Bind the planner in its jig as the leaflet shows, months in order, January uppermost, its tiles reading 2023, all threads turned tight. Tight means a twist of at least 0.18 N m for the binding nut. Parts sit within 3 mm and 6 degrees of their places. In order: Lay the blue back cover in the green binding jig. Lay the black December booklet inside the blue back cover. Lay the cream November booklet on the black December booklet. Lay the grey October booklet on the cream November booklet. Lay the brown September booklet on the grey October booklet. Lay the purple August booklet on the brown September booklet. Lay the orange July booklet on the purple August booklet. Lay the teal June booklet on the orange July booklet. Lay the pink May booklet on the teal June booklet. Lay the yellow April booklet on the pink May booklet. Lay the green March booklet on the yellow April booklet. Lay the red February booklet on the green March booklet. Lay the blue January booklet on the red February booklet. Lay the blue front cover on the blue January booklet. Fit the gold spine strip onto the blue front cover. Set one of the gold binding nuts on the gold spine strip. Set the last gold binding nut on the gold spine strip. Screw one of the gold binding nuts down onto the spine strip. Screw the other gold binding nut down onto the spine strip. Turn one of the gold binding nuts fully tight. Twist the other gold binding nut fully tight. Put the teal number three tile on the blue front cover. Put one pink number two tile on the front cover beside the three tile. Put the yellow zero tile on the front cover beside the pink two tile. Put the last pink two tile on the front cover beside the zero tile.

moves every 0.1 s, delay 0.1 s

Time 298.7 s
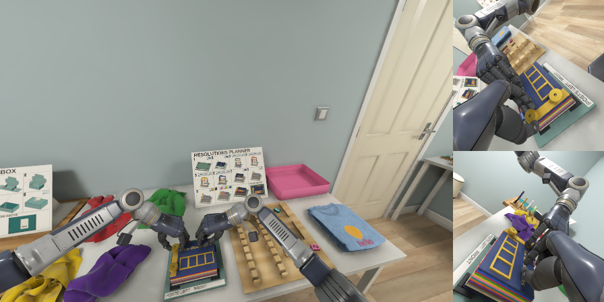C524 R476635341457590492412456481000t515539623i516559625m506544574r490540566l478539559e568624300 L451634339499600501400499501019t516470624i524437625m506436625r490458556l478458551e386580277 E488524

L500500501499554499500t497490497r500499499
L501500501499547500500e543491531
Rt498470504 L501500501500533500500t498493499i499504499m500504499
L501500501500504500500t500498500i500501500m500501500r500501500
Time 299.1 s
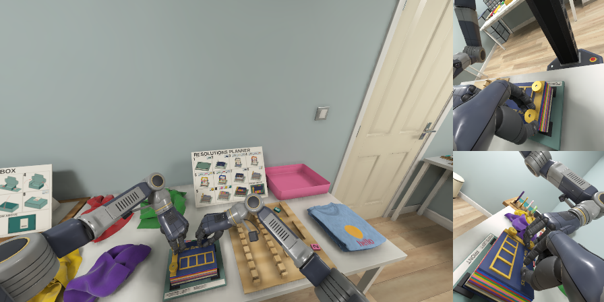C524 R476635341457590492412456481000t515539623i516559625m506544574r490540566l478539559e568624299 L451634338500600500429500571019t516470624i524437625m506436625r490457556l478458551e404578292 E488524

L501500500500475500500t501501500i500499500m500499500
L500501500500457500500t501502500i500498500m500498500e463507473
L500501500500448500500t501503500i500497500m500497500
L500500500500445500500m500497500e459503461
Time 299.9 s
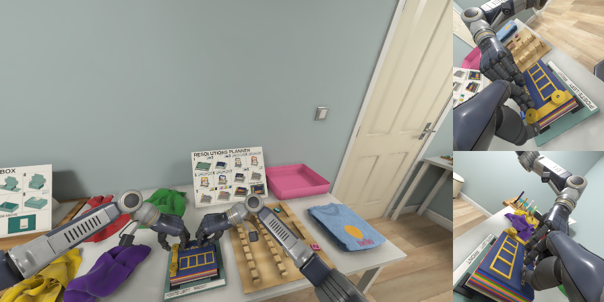C524 R476635341457590492412456482000t515539623i516559625m506544574r490540566l478539559e569624299 L451634339499600499404499473027t516474624i524432625m507432625r490459557l478458552e382578272 E488524

L500500500500466500500t499501500l501502505e497465494
L501500500500470499500r500500504l500501503
L501500500500471499500r500500502l500500503
L501501499500471500500r500500502l500500502e507479505
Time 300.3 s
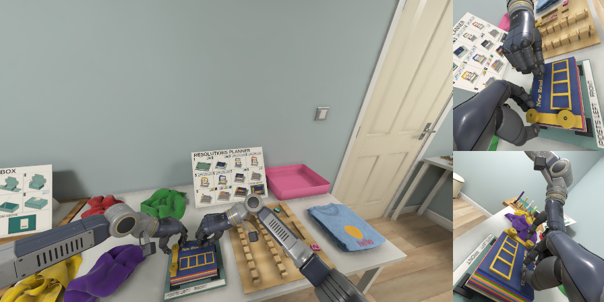C524 R476635341457590492412456481000t515538623i516559625m506544574r490540566l478539559e569624299 L451635339499600500432499426029t515475624i524431626m507431625r490460564l478460557e380563268 E488524

L501501499500471500500r500500502e503502505
L500500500500471500500e499523505
L499499501500468500500l501500501e503534510
L500500501501460500500
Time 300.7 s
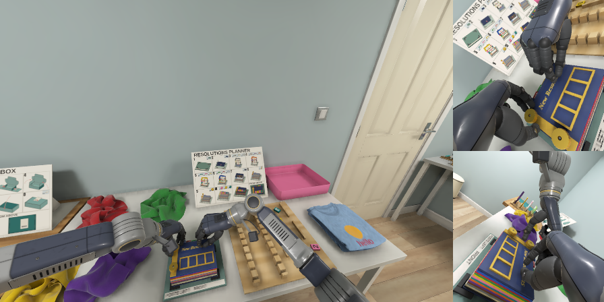C524 R476635341457590492412456481000t515538623i516559625m506544574r490540566l478539559e568624300 L451634338500600499470499405029t515475624i524431626m507431625r490460566l478460559e381562270 E488524

Rt499469503 L500500501501454500500t500496500i500505500m500504500l501501501
L500500502500456500500m500505500
L500500501500463501500t500496500i500506500m500505500
Rt498469504 L500500500500478501500t500499500i500501500m500501500
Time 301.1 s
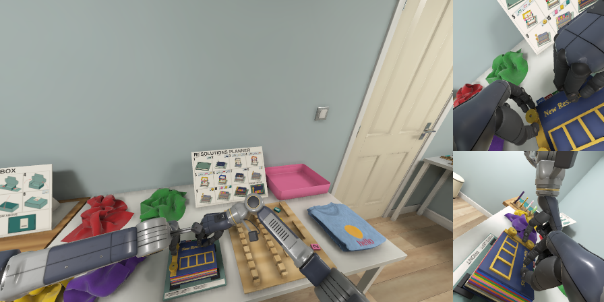C524 R476635341457590492412456481000t515538623i516559625m506544574r490540566l478539559e568624300 L451634339501600500532500405024t515473624i524435626m507434625r490460566l479461560e389571280 E488524

L500500500499492501500t500495499i499502499m500501499r500500499l500500499
Rt499470504 Lt501490497i499503498m500503498r500500497l500500498
Lt501488497i499505498m499504498l501500497
Rt499471504 L499501500500502500500r500500497
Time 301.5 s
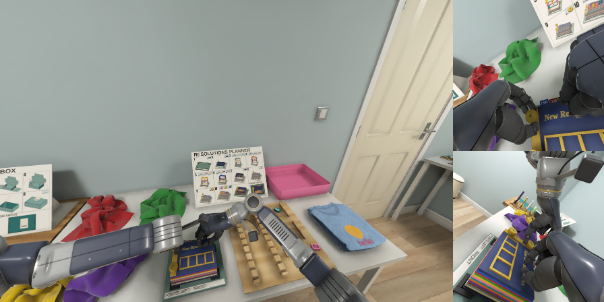C524 R476635341457590492412456481000t515538622i516559625m506544574r490540566l478539559e568624300 L452634339500600500550500413020t515471624i524437625m507436625r490460565l479461559e393572285 E488524

L499500500500515500500t501489497i499506499m500505499r500500497l501499497e488494489
Rt499471504 L499500500500531500500r500500497
Rt499472504 L499501500500542500500r500500497l500500498e473493469
L499501500499548500500r500500497l500500498e473486467
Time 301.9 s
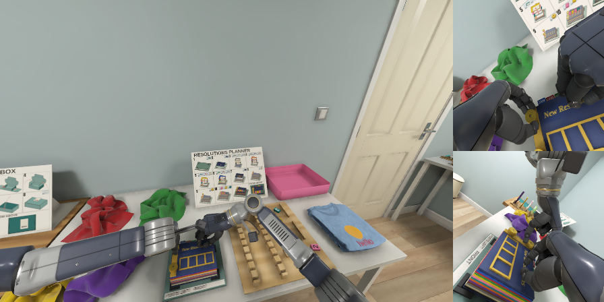C524 R476635341457590492412456481000t515539622i516559625m506544574r490540566l478539559e568624299 L451634339500600500528500404019t515471624i523437625m506437625r490460562l479460555e388571280 E488524

L500501500499545500500l500500498e480484473
Rt499473505 L500501500500537499500r500499497l500499498
L499500500500533499500
Rt499473505 L499500500500532499500
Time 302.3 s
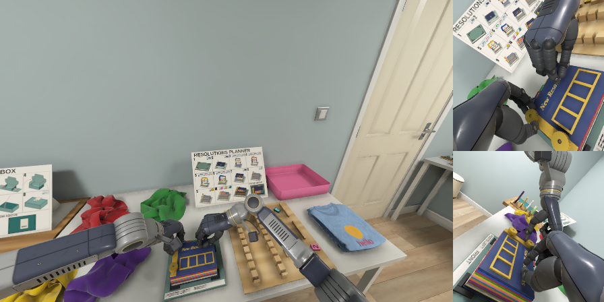C524 R476635341457590492412456481000t515539622i516559625m506544574r490540566l478539559e568624300 L451634339499600499465499406019t516471624i523437625m506437625r490460559l479460553e380566269 E488524

L500501500500532499500t499489497r500499499l500499499
L499501500500532500500e500520501
L500500500500534500500e503519505
Rt499472504 L500500500500538500500r499499499l500499499
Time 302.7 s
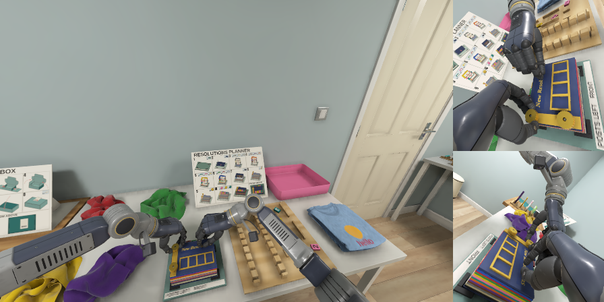C524 R476635341457590492412456482000t515539623i516559625m506544574r490540566l478539559e569624299 L451634339499600500425499434019t516470624i523437625m506437625r490459557l478459552e379571267 E488524

L500501500500542500500e515521520
Rt499471504 L500501501500547500500
L500501501500552500500e530508534
L500501500500554500500
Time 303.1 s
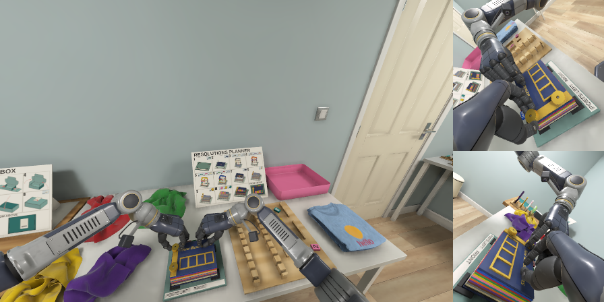C524 R476635341457590492412456481000t515539623i516559625m506544574r490540566l478539559e569624299 L451634339500600500400500491019t515470624i523437625m506437625r490458556l478458551e385580275 E488524

Rt499471504 L500500500500554501500e544495541
L500500500500550501500
L500500500500543501500t499490497r500499500e540491528
Rt498470504 L500500500500519501500t499495499i500503499m500502499
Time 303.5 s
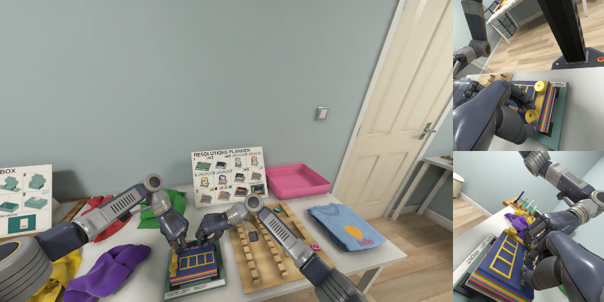C524 R476635341457590492412456482000t516539623i516559625m506544574r490540566l478539559e568624299 L451634338501600500424500565019t515470624i523437625m506437625r490458556l478458551e402579291 E488524

L500500500500487501500t501500500i500499500m500499500r500501500
L499501500500464501500t500501500i500498500m500498500r500501500e470506480
L499501500500452501500t500502500i500496500m500497500
Rt498469503 L499500500501447501500t501503500i500496500m500496500e457505462
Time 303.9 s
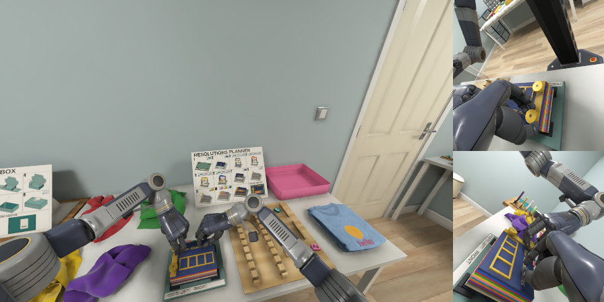C524 R476635341457590492412456481000t515539623i516559625m506544574r490540566l478539559e568624299 L451634338500600500419500558022t515472624i524436625m507436625r490458556l478458551e400579289 E488524

L499500500501445500500e460499460
L499500500500447499500i500498500r500501502l500501501
Rt498469504 L500500500501451500500t500501500i500499500m500499500r500503503l501503503e476481471
Rt499470504 L500500500501456500500i500499500m500499500r500501506l500501504e484468480
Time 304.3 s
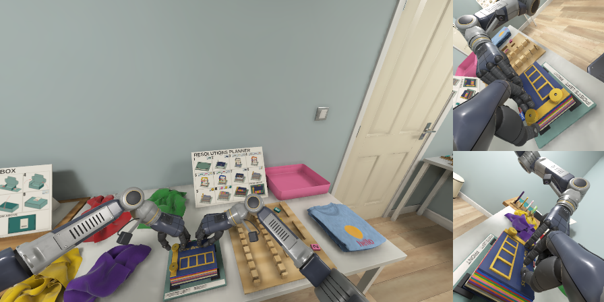C524 R476635341457590492412456481000t515538622i516559625m506544574r490540566l478539559e569624299 L452634339500600499404499473028t516475624i524432625m507432625r490459557l478459551e382576271 E488524

Rt499471504 L500500500501463500500l500501503
Rt499472504 L500501500501469500500r500500504l500499504e500464497
Rt499473505 L500501500500471500500r500500502l501501505
Rt499474505 L500500500500471500500r500500502e508469504
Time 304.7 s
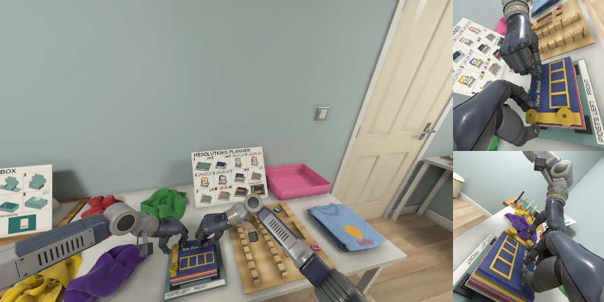C524 R476635341457590492412456481000t515538622i516559625m506544574r490540566l478539559e569624299 L451635339499600500428499431030t515475624i524431625m507431625r490460562l478460555e380565268 E488524

L501500499500472500500r500500502e505490504
L501500500500472499500r500500502e500513504
L500500501500471499500r500500502e500529507
L499500501500465500500e506535514
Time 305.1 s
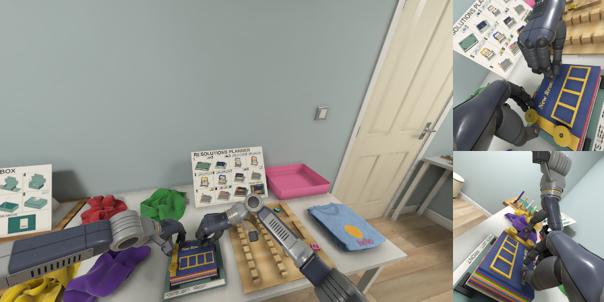C524 R476635341457590492412456481000t515540623i516559625m506544574r490540566l478539559e568624299 L451634338500600499463499407030t515475624i524431625m507431625r490460565l479461559e381559269 E488524

Rt499473504 L499500501500456501500
L500500501501454501500t500496500i500505500m500505500
L501500500501458501500e529508532
L500500500500468500500t500496500i500505500
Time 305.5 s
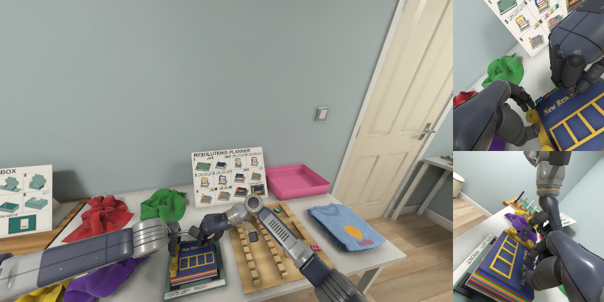C524 R476635341457590492412456481000t515539623i516559625m506544574r490540566l478539559e568624299 L451635339500600500523500403028t515475624i524432625m507432625r490460566l479461559e387571278 E488524

L500500500499485500500t499500500i500501500m499500500
L499501500499496501500t500496499i500501499m500501499r500500499l500500499
Lt501491498i499503499m500504499r500500497l500500497
Lt501490498i499504499m500504499l501500497
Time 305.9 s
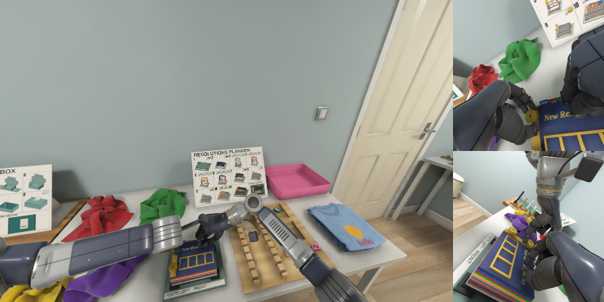C524 R476635341457590492412456482000t516540622i516559625m506544574r490540566l478539559e568624299 L451634339500600500550500413023t515473624i524436625m506435625r490460566l479461559e393572284 E488524

L499500500500507500500t500495499i499502500m500502500r500500497
L499500500500522500500t500493498i500503499m500503499r500500497l501499498e484495485
L499501500500536500500t500492498i500504499l501500498
Rt499472504e498503498 L499501500499545500500t499491498r500500497l500500498e472492467
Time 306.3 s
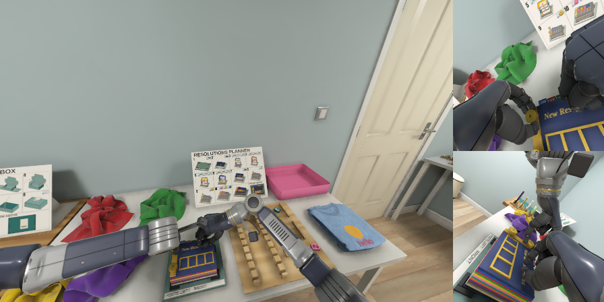C524 R476635341457590492412456481000t516540622i516559625m506544574r490540566l478539559e568624299 L451634339500600500537500407021t516472624i523436625m506436625r490460562l479461556e390571282 E488524

L499501500499547500500t499489497i499504499m500504498r500500497l500500498e478483471
L499500500500542499500i499505499l500500498
L499500500500535499500t499488497i499506499m500505499r500499497l500499498
Rt499473505 L499500500500532499500t498489497l500499498
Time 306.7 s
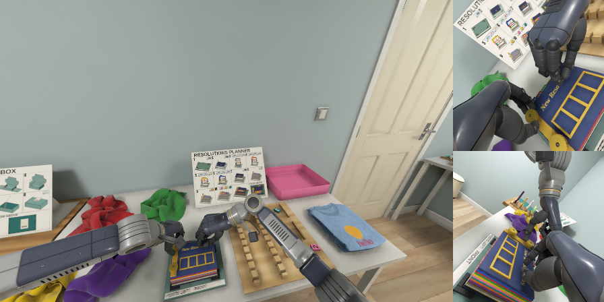C524 R476635341457590492412456481000t515539622i516559625m506544574r490540566l478539559e569624299 L451635338499600499472499404019t517470624i524437625m506437624r490460559l479460553e381566270 E488524

Rt499473505 L499500500500532499500
Re498504497 L499500501500533499500e498514498
Rt499473504 L499500501500533500500m500506497r500499499l500499499
L500500501500535500500e506524509
